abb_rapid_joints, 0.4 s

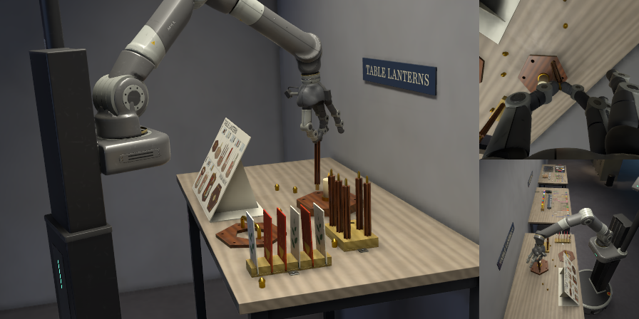R joints -14 39 -26 91 10 57 -55, 684 -43 222, 11 3 -99, 94 31 11, 0, tips 0 -12 174, 30 95 176, 0 12 178, -30 94 176. Torso joints 852. Base. Camera -483 -1592 614, 48 85 -23, 86 -50 -6
MoveAbsJ [-14.1,38.9,-26.4,91.5,9.6,57.1,-55.5], vmax, fine, tool0;
g_MoveTo 0.0;
Set_thumb [0.0,-11.5,174.1];
Set_index [30.3,94.9,176.3];
Set_middle [0.0,11.8,177.7];
Set_ring [-30.3,94.2,176.4];
Set_torso [851.8];
Set_base [0.0,0.0,0.0];

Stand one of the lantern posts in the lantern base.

MoveAbsJ [-14.4,38.8,-26.5,92.0,9.9,56.3,-55.0], vmax, fine, tool0;
g_MoveTo 0.5;
Set_thumb [0.0,3.9,167.0];
Set_index [30.3,95.1,176.2];
Set_middle [0.0,-14.7,164.2];
Set_ring [-30.3,94.9,176.5];
